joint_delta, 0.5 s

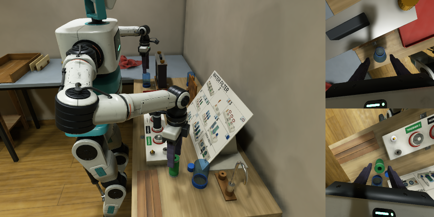R joints 88 83 -102 119 -96 78 -115, 356 -386 88, 0 0 -100, 48 88 0, 60. L joints 120 108 -120 130 -98 94 10, 267 437 131, 0 0 -100, -24 -97 0, 76. Torso joints 392. Base. Camera 260 -941 648, 8 85 -52, 100 -9 0

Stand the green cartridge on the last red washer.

R475490488493477470504500 B500500500
